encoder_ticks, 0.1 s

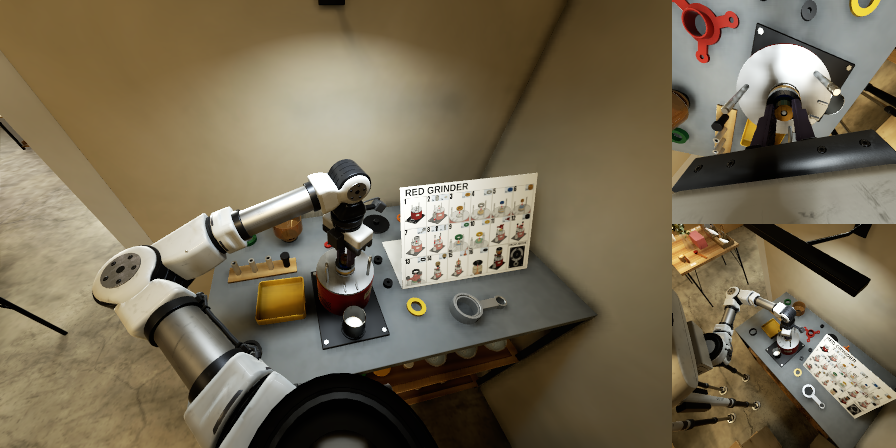R joints -63 89 78 126 83 100 159, 623 6 164, 0 0 -100, -67 -74 0, 23. Torso joints 636. Base. Head 4 44. Camera 252 6 632, 72 5 -69, 6 -100 0
1327,3066,2935,3483,2996,3185,3854,23,636,0,0,2048,2090,2544

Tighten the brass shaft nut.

1331,3067,2935,3483,2995,3184,3844,34,636,0,0,2048,2090,2544
